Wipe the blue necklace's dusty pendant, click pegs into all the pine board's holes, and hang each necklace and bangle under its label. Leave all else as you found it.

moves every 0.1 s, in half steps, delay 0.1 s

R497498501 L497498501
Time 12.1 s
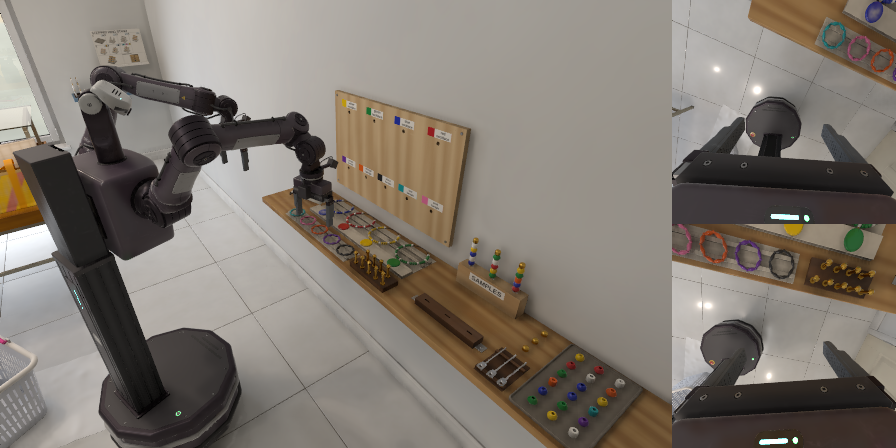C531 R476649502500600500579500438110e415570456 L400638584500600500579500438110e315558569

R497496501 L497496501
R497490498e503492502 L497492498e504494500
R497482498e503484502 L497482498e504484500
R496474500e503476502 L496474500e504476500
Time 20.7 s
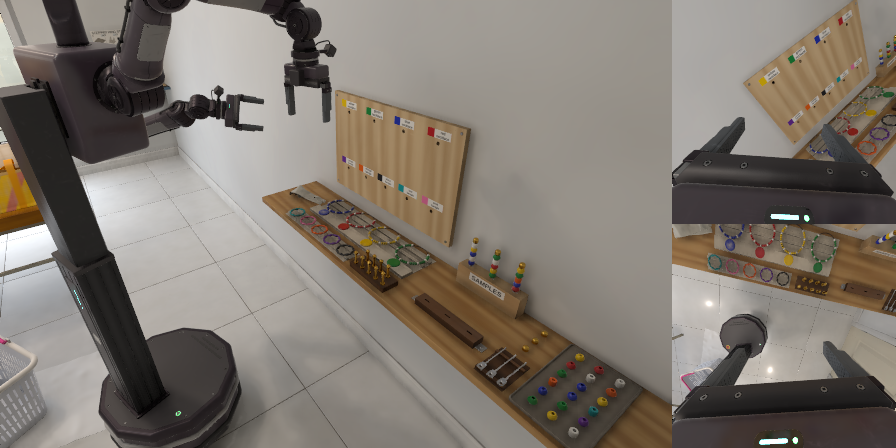C531 R476572502500600500579500438110e415493456 L427597601595522523507555417110e289614594

L430586583459460517500e488534424
L420594573461462518500e486526428
L412598563462464519500e487520431
L405600554465464518500e487516433
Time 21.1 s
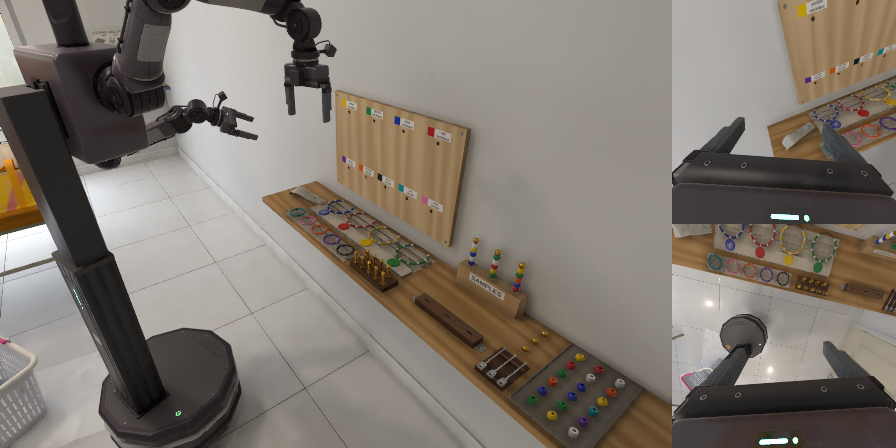C531 R476572502500600500579500438110e415493456 L413616620580545539528529409110e285622577

L400598544466464517500e485510437
L396594535468466518500e485506444
L397588526472468515500e486504451
L399582520474470515500e485502456
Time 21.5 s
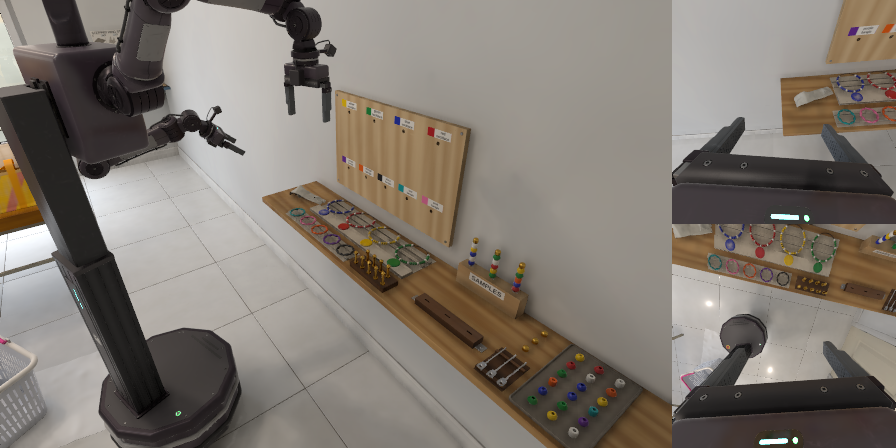C531 R476572502500600500579500438110e415493456 L391639630561566543550511414110e281624562

L401572516477472514500e485498460
L407562510481474512500e486496466
L413554507485476509500e486498470
L422546504488478509500e488498474
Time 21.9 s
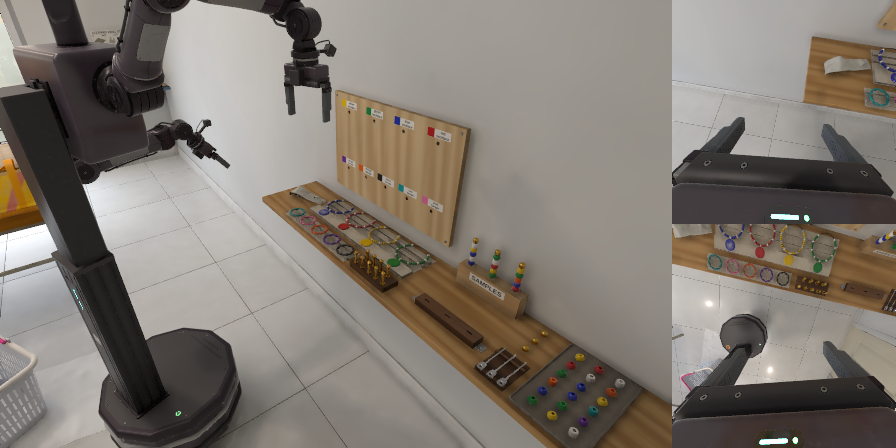C531 R476572502500600500579500438110e415493456 L369655634544579542567502426110e278624551

L433536501489482507500
L443528500491486506500
L458522500494488506500
L471514501495492504500
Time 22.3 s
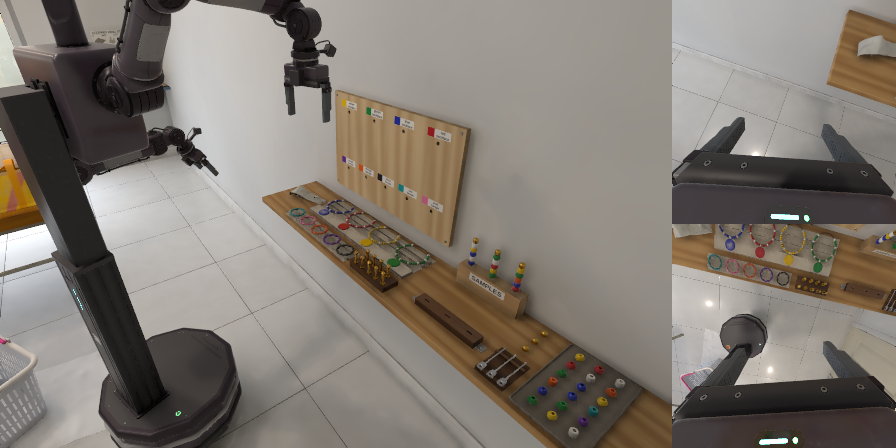C531 R476572502500600500579500438110e415494456 L354664634534585540576500436110e275623545

L482508498
hold
hold
hold
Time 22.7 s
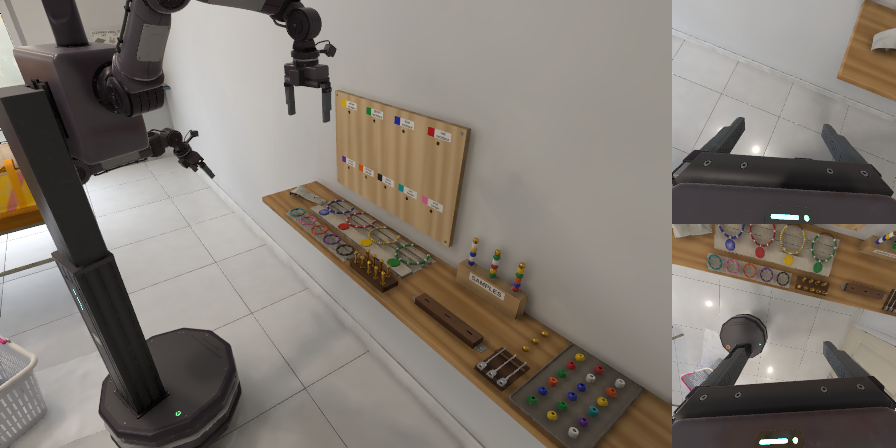C531 R476572502500600500579500438110e415494456 L351667634531587539579500438110e274623544

L497498501
B501499499
B507494491
B517485479
B528475467
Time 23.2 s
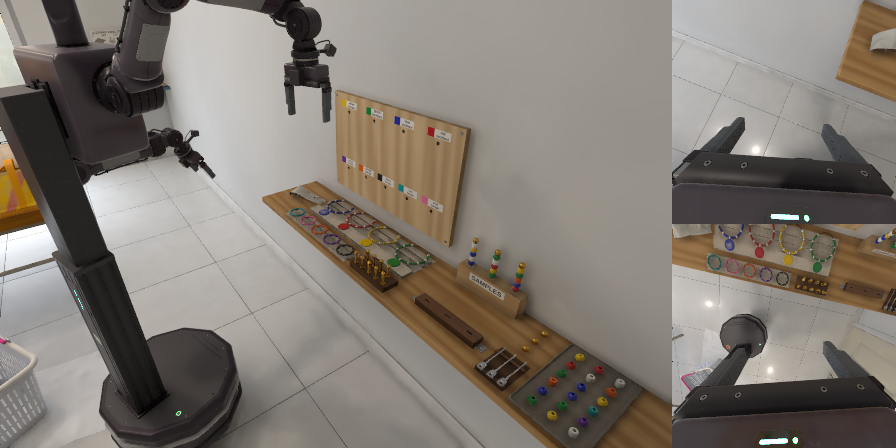C531 R477571501500600500578500438110e416494456 L352666634532587539578500438110e276623545

B535467458
B540461452
B543459449
B542460449
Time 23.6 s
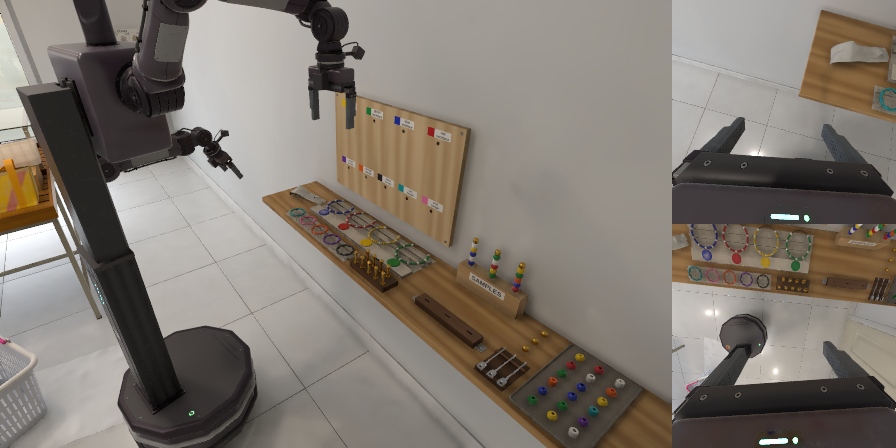C531 R495572484500600500570500428110e429494447 L388667632536587535570500428110e301623553

B538463452
B533469459
B525477470
B515486481
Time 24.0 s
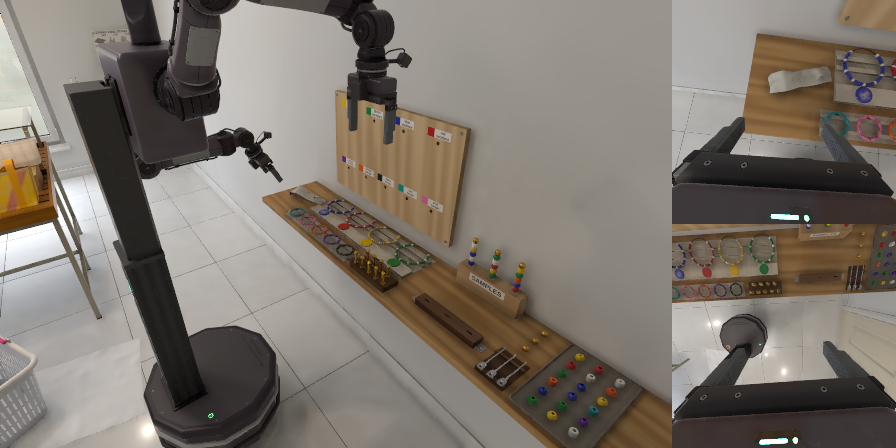C531 R515572461499600500559501419110e442494434 L430666623540587529559500419110e331623557

hold
hold
hold
hold
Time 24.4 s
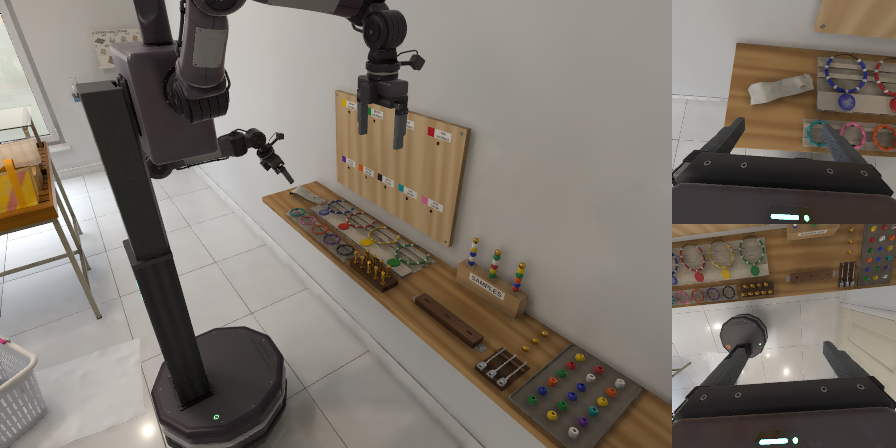C531 R518572456500600500556500417110e445493431 L439666620541587528556500417110e338623557

hold
hold
hold
hold
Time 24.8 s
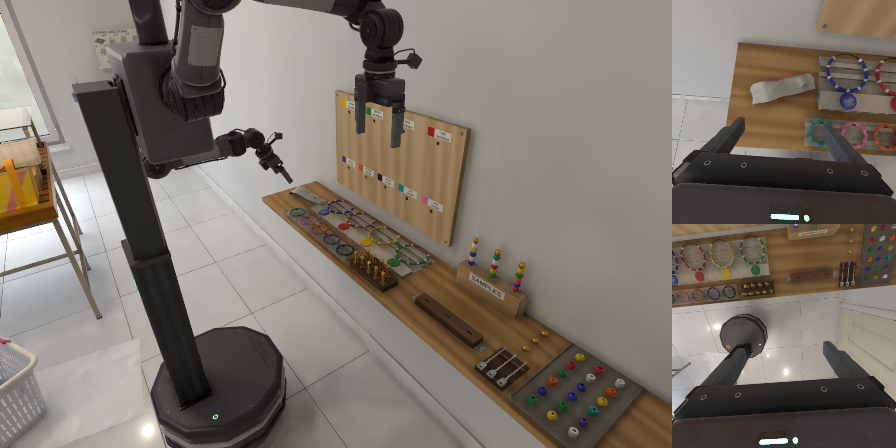C531 R518572456500600500556500417110e446494431 L439666621541587528556500417110e338623558

hold
hold
L515512514497498505460
L536526529491494511500
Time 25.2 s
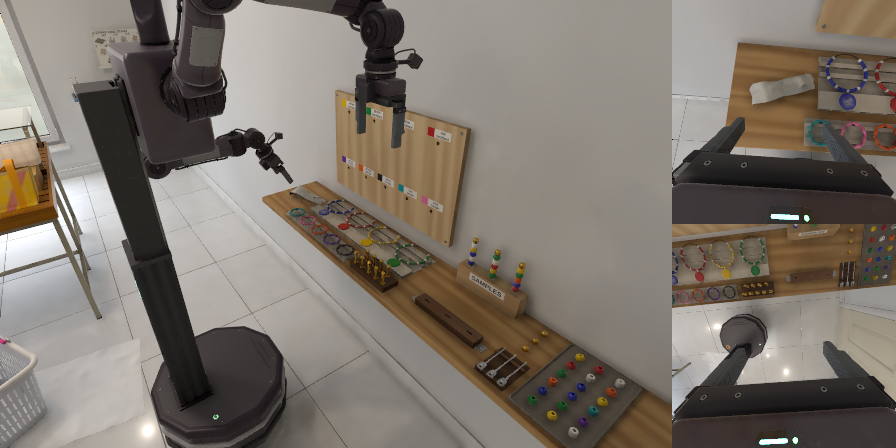C531 R517571456500600500556500417110e445494431 L438666620542587528556500417110e338623558

L553538544488492516500
L562546552486490519500
L563546553483488520500
L560544551484490518500
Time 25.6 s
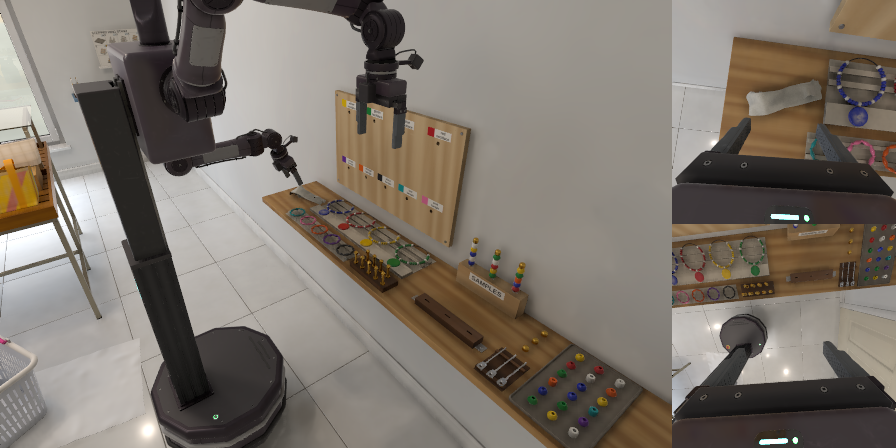C531 R518572456500600500556500417110e446494431 L450675629529593522561500420086e356625569

L546536543488492516500
L532524529491494511500
L515510514497496505500
hold
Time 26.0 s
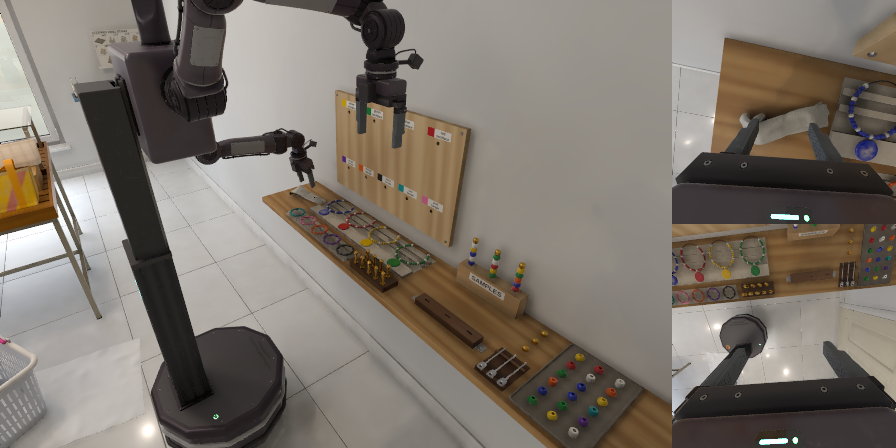C531 R518572456500600500556500417110e445494431 L461683639516598514566500425070e376619581

L496498500500500500500
hold
L497502501
L495518497500492500500
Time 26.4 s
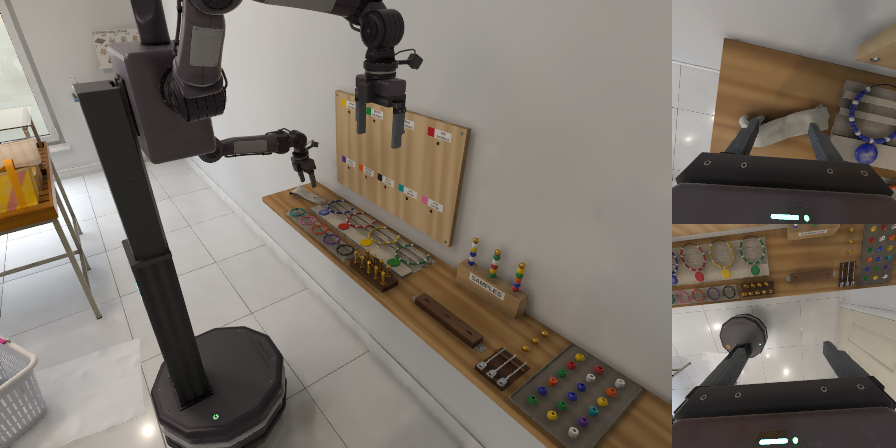C531 R517572456500600500556500417110e445494431 L462683639515598514566500425070e377619582

L493536493500482500500
L492546490500480500500
L493548493501484498500
L493544496
